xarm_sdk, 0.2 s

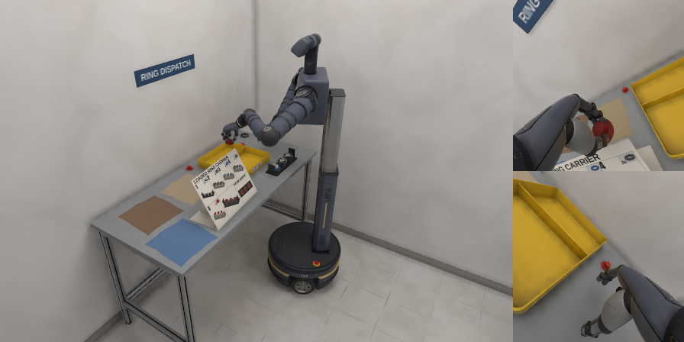R 320 -311 99, 0 0 -100, 97 -25 0, 84, tips 15 -3 125, 23 96 126, 6 96 125, -10 40 66, -22 39 60. L 489 170 327, 14 -4 -99, -96 25 -14, 20, tips 16 -28 124, 24 -61 126, 6 -65 125, -10 -43 56, -22 -42 51. Base. Camera 135 2033 1246, 9 -85 -51, -99 -10 0
right.set_servo_cartesian([319.7, -311.0, 99.1, -179.7, 0.0, 75.5])
right.set_gripper_position(742)
right.move_thumb(15.0, -2.7, 124.7)
right.move_index(23.3, 96.1, 125.8)
right.move_middle(6.2, 96.3, 125.2)
right.move_ring(-9.9, 40.1, 65.9)
right.move_little(-21.5, 39.4, 59.5)
left.set_servo_cartesian([488.9, 169.5, 327.1, -171.9, 0.0, -104.9])
left.set_gripper_position(177)
left.move_thumb(15.7, -28.0, 124.4)
left.move_index(24.1, -61.3, 125.8)
left.move_middle(6.3, -64.5, 125.4)
left.move_ring(-10.3, -43.2, 56.0)
left.move_little(-22.1, -41.6, 50.7)
base.move(0.0, 0.0, 0.0)

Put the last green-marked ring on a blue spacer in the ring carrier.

right.set_servo_cartesian([349.6, -353.2, 99.7, -179.9, 0.2, 70.5])
right.set_gripper_position(738)
right.move_little(-21.3, 39.3, 59.1)
left.set_servo_cartesian([489.0, 169.7, 327.2, -171.9, 0.0, -104.9])
left.set_gripper_position(44)
left.move_thumb(16.2, -39.9, 121.4)
left.move_index(22.8, -55.8, 124.1)
left.move_middle(5.9, -58.1, 123.3)
left.move_ring(-10.7, -42.7, 55.7)
left.move_little(-21.7, -41.6, 50.6)
